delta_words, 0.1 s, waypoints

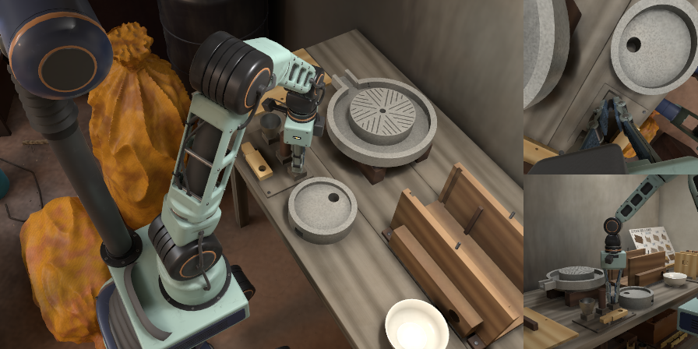R 70 1014 771, 0 100 1, -23 1 -97, 14. Base. Camera 1070, -2 81 59, 100 2 0

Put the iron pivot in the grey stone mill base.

R right 0 tipaway 0 close 13 B500500500
